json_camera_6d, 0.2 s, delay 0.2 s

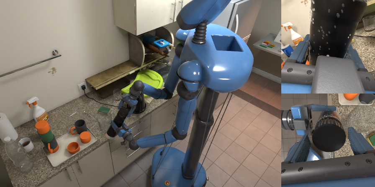R -118 128 1435, -46 81 36, -73 -58 37, 86. L -179 217 1485, -61 -59 53, 64 3 77, 75. Base. Camera 2167, 0 -76 -65
{"right": {"position": [-0.118, 0.128, 1.435], "rotation": [-0.506, 0.095, -0.857, -0.728, -0.579, 0.366], "gripper": 0.086}, "left": {"position": [-0.179, 0.217, 1.485], "rotation": [0.469, -0.804, -0.366, 0.643, 0.027, 0.765], "gripper": 0.075}, "base": [0.000, 0.000, 0.000]}

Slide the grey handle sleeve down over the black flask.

{"right": {"position": [-0.104, 0.089, 1.428], "rotation": [-0.292, 0.294, -0.910, -0.835, -0.542, 0.093], "gripper": 0.086}, "left": {"position": [-0.179, 0.216, 1.484], "rotation": [0.470, -0.803, -0.366, 0.642, 0.027, 0.766], "gripper": 0.065}, "base": [0.000, 0.000, 0.000]}
